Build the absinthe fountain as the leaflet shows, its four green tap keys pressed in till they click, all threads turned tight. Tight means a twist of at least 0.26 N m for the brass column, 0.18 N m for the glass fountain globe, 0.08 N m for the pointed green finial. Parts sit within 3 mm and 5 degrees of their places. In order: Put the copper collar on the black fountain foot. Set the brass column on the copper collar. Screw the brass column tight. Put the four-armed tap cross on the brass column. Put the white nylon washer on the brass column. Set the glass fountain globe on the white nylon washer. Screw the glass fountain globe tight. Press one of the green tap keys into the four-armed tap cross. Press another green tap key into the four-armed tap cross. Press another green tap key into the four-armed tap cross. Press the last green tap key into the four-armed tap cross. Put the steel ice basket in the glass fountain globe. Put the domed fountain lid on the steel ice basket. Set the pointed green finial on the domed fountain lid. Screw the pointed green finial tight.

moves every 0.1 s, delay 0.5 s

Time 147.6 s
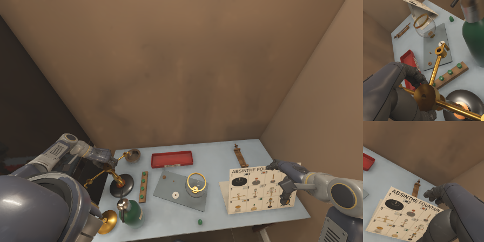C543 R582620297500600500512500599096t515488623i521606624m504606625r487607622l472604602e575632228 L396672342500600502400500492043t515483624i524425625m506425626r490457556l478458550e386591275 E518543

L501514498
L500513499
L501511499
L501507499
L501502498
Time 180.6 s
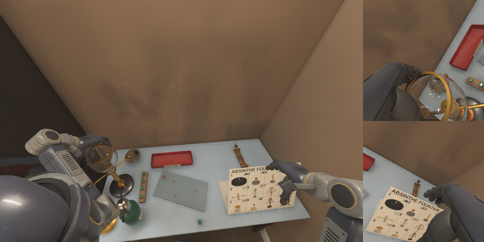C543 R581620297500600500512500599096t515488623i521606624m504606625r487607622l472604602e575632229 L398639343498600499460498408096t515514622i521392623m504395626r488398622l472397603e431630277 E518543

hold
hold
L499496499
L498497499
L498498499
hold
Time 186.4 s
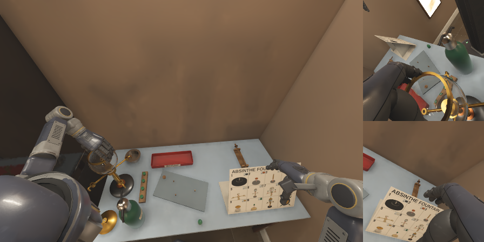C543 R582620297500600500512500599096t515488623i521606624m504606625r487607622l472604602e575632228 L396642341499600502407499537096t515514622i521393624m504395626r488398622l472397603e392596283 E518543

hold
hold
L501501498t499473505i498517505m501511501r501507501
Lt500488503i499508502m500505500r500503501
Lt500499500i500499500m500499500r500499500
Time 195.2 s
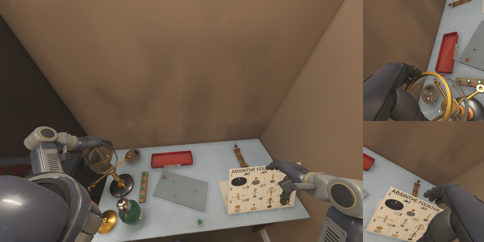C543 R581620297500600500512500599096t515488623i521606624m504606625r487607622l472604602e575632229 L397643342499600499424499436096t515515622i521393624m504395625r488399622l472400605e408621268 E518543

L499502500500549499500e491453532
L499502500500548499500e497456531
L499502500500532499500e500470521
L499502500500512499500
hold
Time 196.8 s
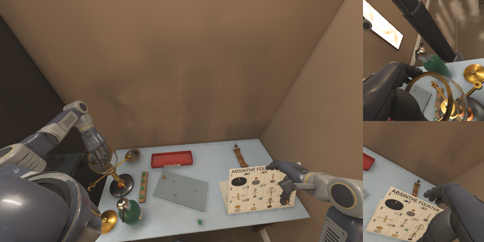C543 R581620297500600500512500599096t515488623i521606624m504606625r487607622l472604602e575632229 L396643342500600500439500579096t515517621i522390622m504392625r488397621l472400604e389580292 E518543

Lt501500500i500503501
Li500505503
Ll499496497
hold
L501499499500499500500
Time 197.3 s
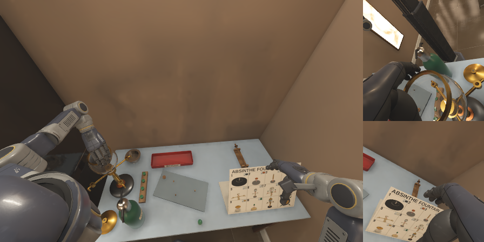C543 R581620297500600500512500599096t515488623i521606624m504606625r487607622l472604602e575632228 L396643342500600500439500579096t515522617i521382617m504385620r488385617l474394601e390580292 E518543

L501499498500483500500
L502500498500463500500
L501499497500454500500e489513467
L501499497500452500500
L502499497500451500500e491517455
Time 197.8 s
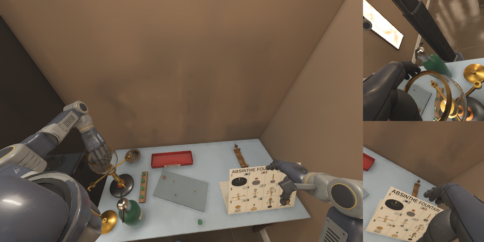C543 R581620297500600500512500599096t515488623i521606624m504606625r487607622l472604602e575632228 L396643342500600500439500579096t516521618i521385618m504385620r487384617l472388597e389580292 E518543

L502499498501451500500
L503498499501451500500e499518452
L503498500500452500500
L502499499500460500500
L502499499501471499500e514526477
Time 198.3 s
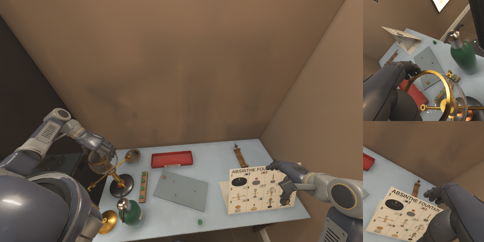C543 R581620297500600500512500599096t515488623i521606624m504606625r487607622l472604602e575632228 L396644342500600500401500516096t516521617i521385618m504385620r488384617l472388597e385586279 E518543

L502499500500477499500e529545491
L501500499500477500500e537550499
L501501499500470501500e544548500
L501499499500460501500e554547503
L502498500500454500500e562543511
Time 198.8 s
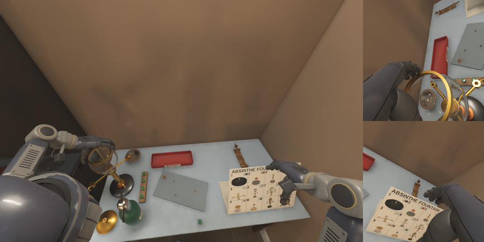C543 R582620297500600500512500599096t515488623i521606624m504606625r487607622l472604602e575632229 L397643342499600500423499437096t516521617i521385618m504385620r488384617l472388597e385596254 E518543

L502499500500452500500e563535517
L501500499499451500500e556525518
L500501499499451500500
L500501500499452501500
L499499501499452501500
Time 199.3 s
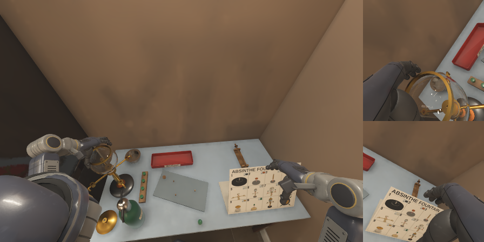C543 R581620297500600500512500599096t515488623i521606624m504606625r487607622l472604602e575632229 L397643343500600501474501403096t516521617i521385618m504385620r488384617l472388597e407622252 E518543

L500499501500452501500
L500499501500452501500
L500499501500464501500
L500499501500484501500
hold
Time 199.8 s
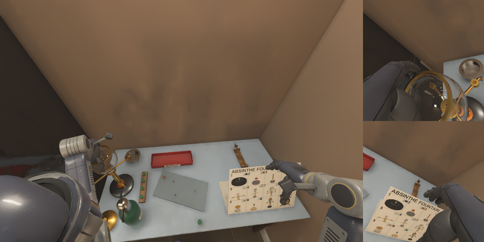C543 R581620297500600500512500599096t515488623i521606624m504606625r487607622l472604602e575632229 L396644343501600500563499422096t516521617i521385618m504385620r488384617l472388597e432633258 E518543

hold
hold
hold
Lt499496503i500503502m500505503r500506503l500510507
hold
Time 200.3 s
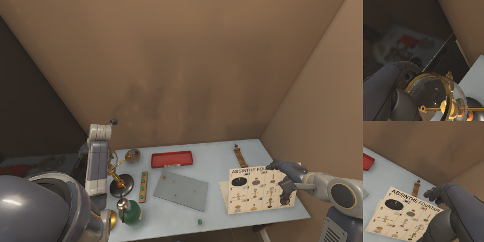C543 R581620297500600500512500599096t515488623i521606624m504606625r487607622l472604602e575632228 L396643343500600500596500473096t516521617i521385618m504385620r488384617l472388597e429631267 E518543

Li500503502m500505503r500505503
Lt500495503i500504503m500505503r500504502l500503502
L500499498t501495503m500505502r500504502l500504502
Lt501494502i500506503m500506501r500504501
Lt500498501i500507503m500501500r500504501
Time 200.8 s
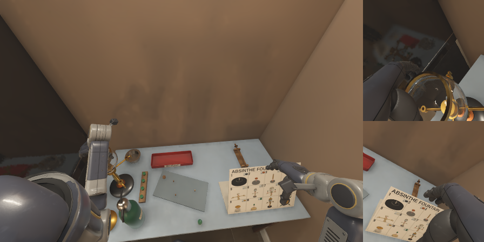C543 R581620297500600500512500599096t515488623i521606624m504606625r487607622l472604602e575632229 L396643343500600500596500472096t515520619i521387620m504387622r488387618l472393601e429631268 E518543

Lt500489503i500506502m500503500r500504500l500498499
Lt500475505i499512503m500506501
Lt500461505i499518504m500510501r500502500
Lt500460505i499520505
Lm500510501
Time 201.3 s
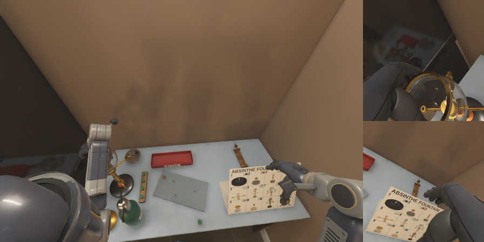C543 R581620297500600500512500599096t515488623i521606624m504606625r487607622l472604602e575632229 L396643343500600500596500472096t515515622i521391623m504393625r488394621l472401605e429631268 E518543

Lr500505501
L500502498499500499500
L500502498499505499500
L501502498499523499500r500502501
L502502498500541499500e510506476
L501502497500548499500m501509501r501503501
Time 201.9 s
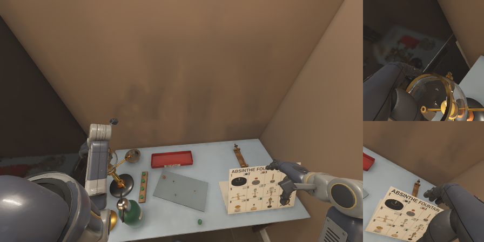C543 R581620297500600500512500599096t515488623i521606624m504606625r487607622l472604602e575632229 L396643343499600501596501472096t515514622i522391623m504395625r488397621l472399604e429631268 E518543

L501503497499549499500
L500503497499549500500
L500503497500550499500
L500503497499550499500
L499503497499549500500
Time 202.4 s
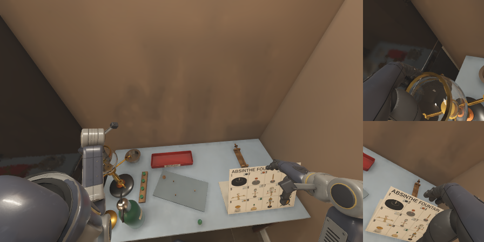C543 R581620297500600500512500599096t515488623i521606624m504606625r487607622l472604602e575632229 L396643343500600500582500442096t515514622i522392623m504395625r487398622l472399604e431633262 E518543

L499503498499549499500
L499503498499550499500
L499503498499550500500
L499503499499549500500
L498503499499549500500i497519504m501510501e467469523
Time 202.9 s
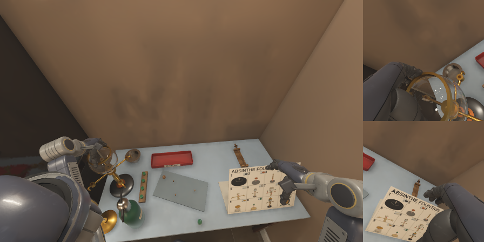C543 R581620297500600500512500599096t515488623i521606624m504606625r487607622l472604602e575632229 L397643343499600500501500400096t515514622i522392623m504395625r488398622l472399604e426631259 E518543

L498503499500550500500
L499502500500550501500e472462527
L499502500500549501500e470454525
L499503500500549500500e475449527
L499503500500549501500t497461504e483449531
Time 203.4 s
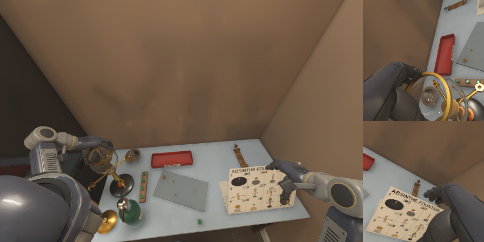C543 R581620297500600500512500599096t515488623i521606624m504606625r487607622l472604602e575632229 L397643342500600500420500440096t515514622i522392623m504395625r488398622l472399604e407620268 E518543

L499502500500549501500e492452533
L499502501500545501500e499459529
L500502501500527500500
hold
hold
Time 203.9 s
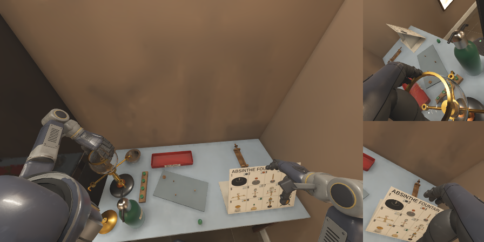C543 R582620297500600500512500599096t515488623i521606624m504606625r487607622l472604602e575632229 L396643342501600500404501530096t517514622i521392623m504395625r488399622l472399604e391597282 E518543

hold
Lt498473505i499512504m501507501r501502500
Lt500492502i500504501m500502500r500501500
Lt501501500i500499500m500499500r500499500l500499499
Lt500502499i499497498m500498499r500498500l500498498
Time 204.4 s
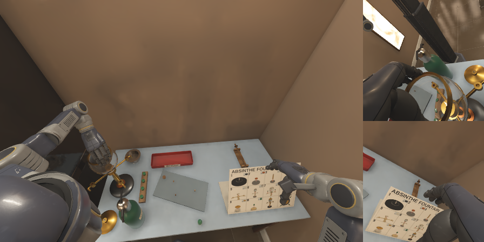C543 R581620297500600500512500599096t515488623i521606624m504606625r487607622l472604602e575632229 L395643342501600499438501579096t515514622i521392623m504395625r488398622l472399604e389581293 E518543

Lt500502499i499496498m500497498r500497500l500496497
Lt500502499i499495497m500496498r500495499l500495497
Lt500508495i499490493m500492495r500489495l500490493
Lt499508495m500494497l500492495
Lt499504497i500492494m500496498l500496497
Lt499499500i500502501l500499500
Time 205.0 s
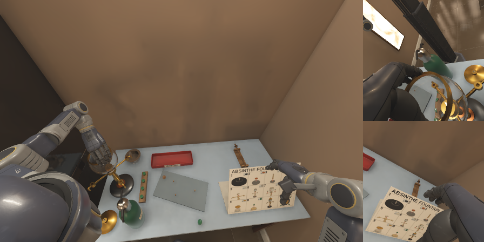C543 R581620297500600500512500599096t515488623i521606624m504606625r487607622l472604602e575632229 L396643342501600499439501579096t516518621i522390622m504393625r488396622l472398603e390581293 E518543

Lt501498501i500505503r500499499
Lt501497501
Lt500498500
hold
Li500501500
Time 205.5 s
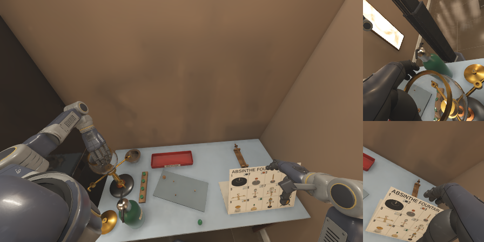C543 R581620297500600500512500599096t515488623i521606624m504606625r487607622l472604602e575632228 L396644342500600500439501579096t515525617i521379615m504385620r488385617l472388597e390581292 E518543

hold
L501499498501495501500
L501499498501477501500e493503487
L501500497500460500500
L501500497500453499500
L502499497500451500500e490516459
L502498498500451500500
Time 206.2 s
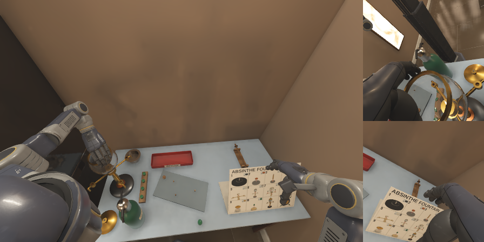C543 R581620297500600500512500599096t515488623i521606624m504606625r487607622l472604602e575632228 L396644342500600500438500578096t515521618i521385619m504385620r488384616l472388596e390581292 E518543

L503499499501451500500e496518452
L502499499501451500500
L502499499500454500500
L502498499500464499500
L503499499501474499500e518529482
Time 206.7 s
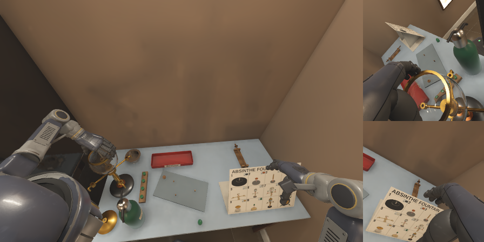C543 R581620297500600500512500599096t515488623i521606624m504606625r487607622l472604602e575632228 L396644342499600499401499510096t515521618i521385619m504385620r488384616l472388596e385587277 E518543

L502500500500477500500e532546493
L501500499500477500500e538548500
L501500499500469500500e545547501
L501499500499458501500e555547505
L501498500499453501500e562542512
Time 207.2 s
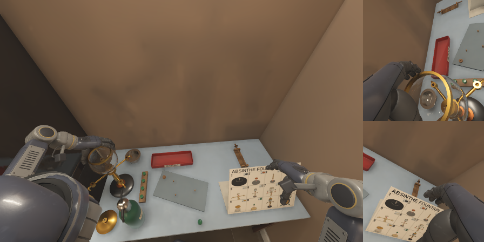C543 R581620297500600500512500599096t515488623i521606624m504606625r487607622l472604602e575632229 L397643342500600500424500435096t515521618i521385619m504385620r488384616l472388596e386597254 E518543

L501499499500452501500e563533516
L501500499500451500500e554522516
L500500499499451500500
L500500500499452501500
L499500501499452501500
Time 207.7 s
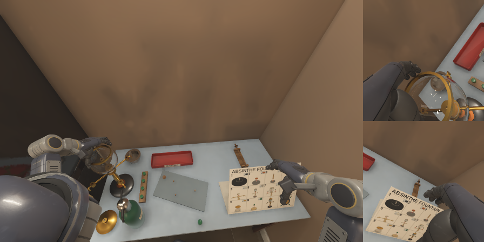C543 R581620297500600500512500599096t515488623i521606624m504606625r487607622l472604602e575632229 L397643343500600500478500403096t515521617i521385619m504385620r488384616l472388596e409623252 E518543

L499499501500452501500
L499498502500453501500
L500499501500468501500
L500499501500488501500
hold
